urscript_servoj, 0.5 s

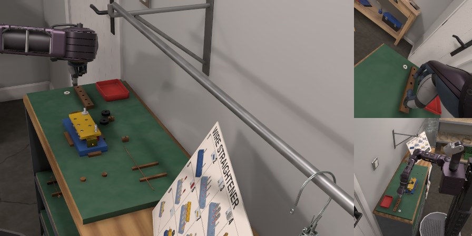R joints 86 28 -108 105 78 -36 6, 439 46 105, -2 -1 -100, 26 97 -2, 17, tips 14 19 90, 14 60 91, 5 36 62, -8 34 55, -18 33 48. Torso joints 673. Base. Camera -47 -1505 841, 44 76 -47, 87 -48 3
servoj([1.4998, 0.4950, -1.8860, 1.8363, 1.3622, -0.6241, 0.1061])
rq_move(202)
set_thumb([0.014, 0.019, 0.090])
set_index([0.014, 0.060, 0.091])
set_middle([0.005, 0.036, 0.062])
set_ring([-0.008, 0.034, 0.055])
set_little([-0.018, 0.033, 0.048])
set_torso([0.673])
set_base([0.000, 0.000, 0.0000])

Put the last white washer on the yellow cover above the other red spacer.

servoj([1.3035, 0.1123, -1.7764, 1.3047, 1.7399, -0.7089, -0.6222])
rq_move(201)
set_little([-0.018, 0.032, 0.049])
set_base([0.000, 0.000, 0.0001])
